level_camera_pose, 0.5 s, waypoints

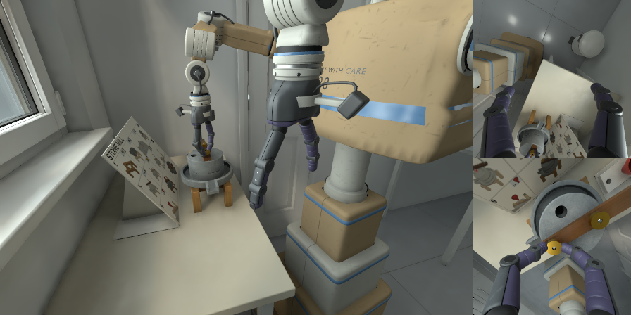R -109 268 641, 0 100 -1, 37 1 93, 18, tips 0 -14 145, 0 20 146. L 75 172 289, 0 100 0, -74 0 -68, 126, tips 0 73 146, 0 -72 147. Base. Camera 469, -1 42 91, 100 3 0
R473567410500600499537501593018t500500500i500500500 L519543322500600500426500432126t500500500i500500500 B500500500

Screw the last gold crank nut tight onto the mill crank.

R472567411498600499600502506004t500527485i500461479 L519543323t500501500i500499500
